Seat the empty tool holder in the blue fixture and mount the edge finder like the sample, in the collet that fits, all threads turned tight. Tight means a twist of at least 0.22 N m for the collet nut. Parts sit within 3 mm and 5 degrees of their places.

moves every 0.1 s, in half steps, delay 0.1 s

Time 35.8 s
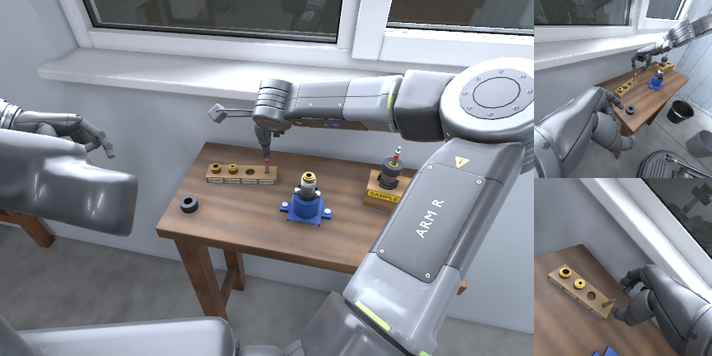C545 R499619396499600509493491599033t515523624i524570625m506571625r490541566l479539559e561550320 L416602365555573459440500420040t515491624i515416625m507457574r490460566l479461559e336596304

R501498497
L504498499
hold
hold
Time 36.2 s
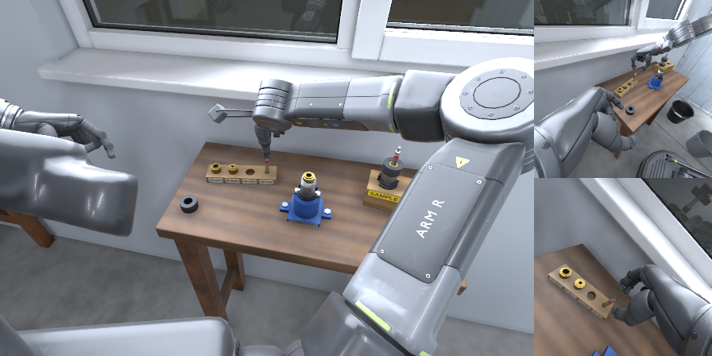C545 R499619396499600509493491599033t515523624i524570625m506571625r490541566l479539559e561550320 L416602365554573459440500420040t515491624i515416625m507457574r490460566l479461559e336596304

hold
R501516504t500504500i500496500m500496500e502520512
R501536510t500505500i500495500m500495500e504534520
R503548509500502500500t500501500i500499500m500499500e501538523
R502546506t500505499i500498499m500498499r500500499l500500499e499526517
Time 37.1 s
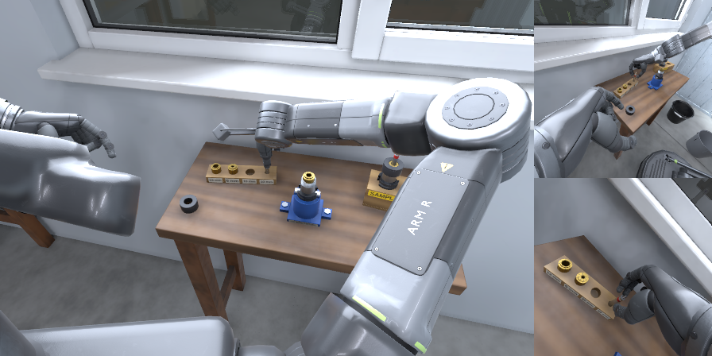C545 R499632398500600509494491599020t515529624i524563625m506564625r490541566l479539560e561558325 L416602365555573459440500420040t515491624i515416625m507457574r490460566l479461559e336597305

Rt499503500i500496500m500495500l500500499
Rt499503500i500496500m500495500
Rt500503500i500495500m500495500
Rt500504500m500495500
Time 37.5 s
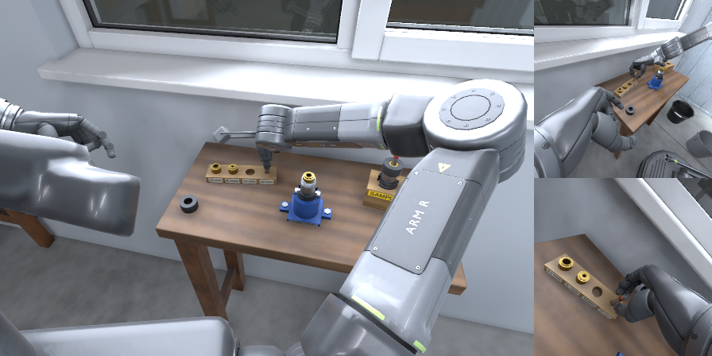C545 R499632398500600509493491599011t515533624i524558625m506558625r490541566l478539559e561558325 L416602365555573459440500420040t515491624i515416625m507457574r490460566l479461559e336597305

Ri500495500m500495500
Rt500504500i500495500m500495500
Rt500501500i500499500m500499500
Rt500504499i499500499m500499499r500500498l501500499
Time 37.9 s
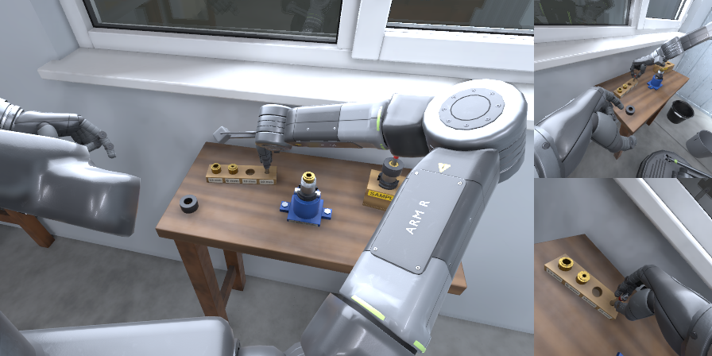C545 R499632398500600509493491599003t515535625i524553626m507553626r490541566l478539559e561558325 L416602365555573459440500420040t515491624i515416625m507457574r490460566l479461559e336597305

Rr500500497l501501498
R501484497t500506498i499497499m500496498r500500497l501500497
R501462497t500505499r500500497l500500498
R507436489500496500500r500500497l500501498
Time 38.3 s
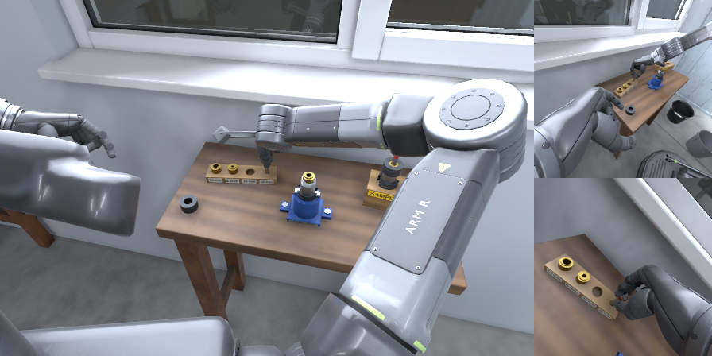C545 R499631398500600509493491599003t515536624i523554625m507554626r490541563l479539557e561557324 L416602365555573459440500420040t515491624i515416625m507457574r490460566l479461559e336597305

R518418473500490500500r500501498
R533412455500484500500e553486438
R546418442500482500500
R555428433500480500500
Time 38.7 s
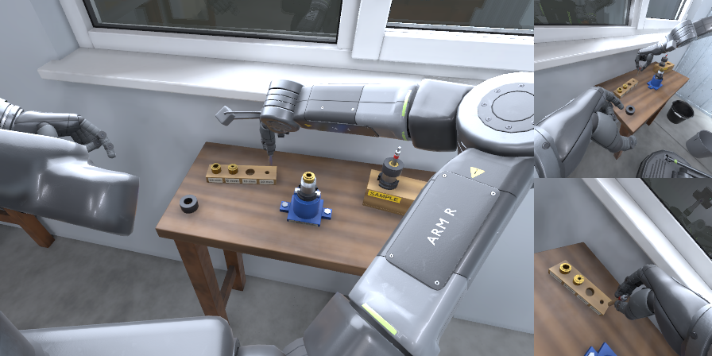C545 R504614392499600509485491599003t515536625i523553625m507553625r490541561l479540555e571553312 L416602365555573459440500420040t515491624i515416625m507457574r490460566l479461559e336596304

R557436426500480500500t500506498r500500499l500500499
R557444424498480501500t500507498m499496498
R555454426498482501500r500500498
R547474440500486500500
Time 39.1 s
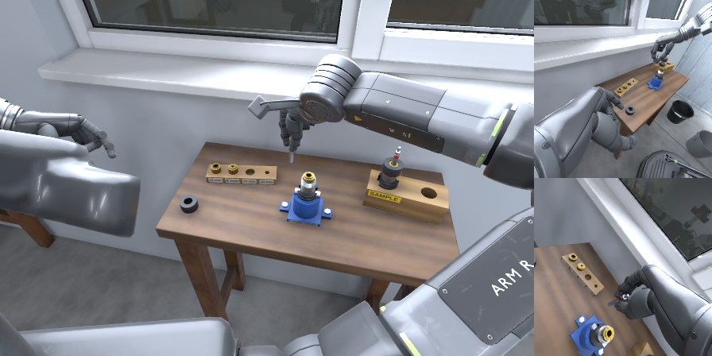C545 R516602377497600509472491596002t515536624i523553625m507553625r490541560l478540554e585560295 L416602365555573459440500420040t515491624i515416625m507457574r490460566l479461559e336597305

R532496458499490498500l500500499 L499498498
R517508475
R505506490t500505499i500499500m500496499
Rr500500501l501500501
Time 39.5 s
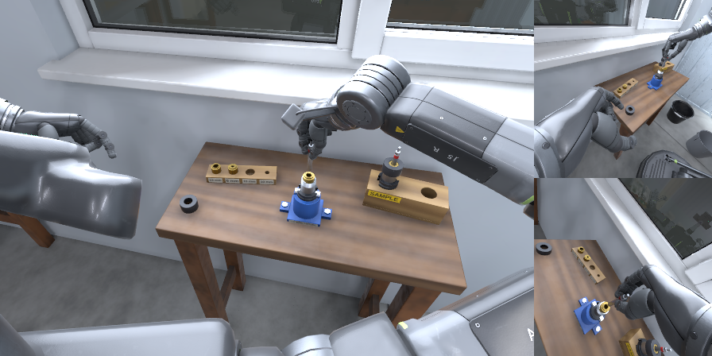C545 R522601370497600509466491594002t515536624i524553625m506553625r490541559l478540554e589565289 L416602365554573459440500420040t515491624i515416625m507457574r490460566l479461559e336597305

R499498498
Ri500498499
hold
R499500498497500503500
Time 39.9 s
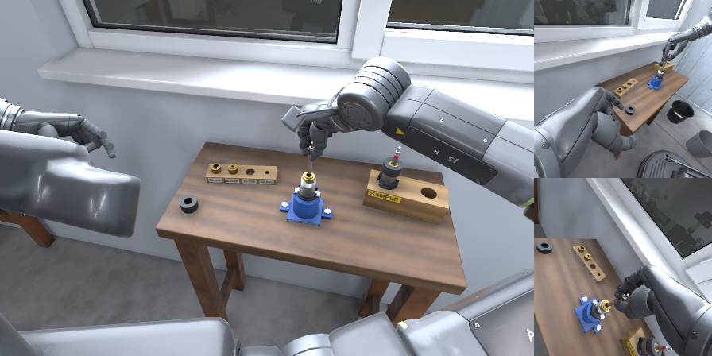C545 R522601370498600508466491594002t515536625i524553625m507553626r490541560l479540555e589565289 L416602365554573459440500420040t515491624i515416625m507457574r490460566l479461559e336597305

R500502500493500504500
R500502500493500504500
R500502500
R499506498
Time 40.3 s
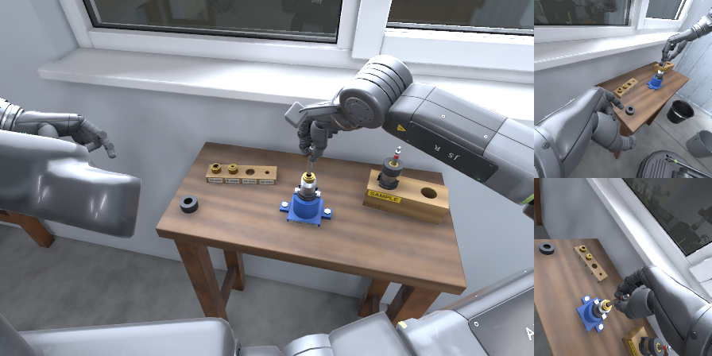C545 R522602370495600504466494594002t515536625i524553625m507553626r490541560l479540555e589565290 L416602365554573459440500420040t515491624i515416625m507457574r490460566l479461559e336597305

R499508498
R499510498
R499510498
hold
